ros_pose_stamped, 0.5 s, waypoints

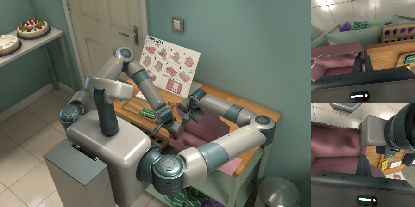R 572 31 111, 11 38 -92, 0 92 39, 0. L 530 60 27, 34 0 -94, 0 100 0, 9. Base. Camera -467 -660 1301, 59 49 -64, 61 -79 -5
right_pose: {position: {x: 0.5719, y: 0.0309, z: 0.1111}, orientation: {x: 0.010, y: 0.979, z: 0.197, w: 0.053}}
right_gripper: {position: 0.0000}
left_pose: {position: {x: 0.5299, y: 0.0600, z: 0.0266}, orientation: {x: 0.000, y: 0.985, z: 0.001, w: 0.174}}
left_gripper: {position: 0.0086}
base: {forward: 0.0000, left: 0.0000, turn_left: 0.000}

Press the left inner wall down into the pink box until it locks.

right_pose: {position: {x: 0.5748, y: 0.0546, z: 0.0916}, orientation: {x: 0.012, y: 0.980, z: 0.190, w: 0.062}}
left_pose: {position: {x: 0.5288, y: 0.0604, z: 0.0257}, orientation: {x: -0.002, y: 0.985, z: 0.001, w: 0.171}}
left_gripper: {position: 0.0062}
base: {forward: -0.0001, left: 0.0000, turn_left: 0.000}
